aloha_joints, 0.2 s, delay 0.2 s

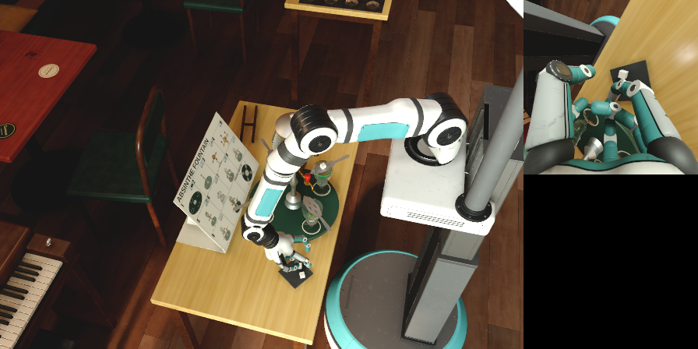R joints -30 73 87 9 52 41, 394 226 89, -51 -14 -85, 83 -36 -43, 38, tips 0 -49 147, 14 -5 147, -10 -15 113, -9 11 147, -46 -15 147. Torso joints 893. Base. Camera 204 1054 1609, 21 -59 -78, -96 -27 -5
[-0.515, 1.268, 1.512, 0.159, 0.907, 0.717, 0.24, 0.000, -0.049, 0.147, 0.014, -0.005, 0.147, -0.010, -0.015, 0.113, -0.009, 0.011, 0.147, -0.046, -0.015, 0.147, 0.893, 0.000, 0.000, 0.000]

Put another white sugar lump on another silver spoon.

[-0.579, 1.152, 1.668, -0.114, 0.872, 0.554, 0.15, 0.000, -0.049, 0.147, 0.008, -0.002, 0.144, -0.011, -0.015, 0.113, -0.004, 0.006, 0.144, -0.046, -0.015, 0.147, 0.893, 0.000, 0.000, 0.000]
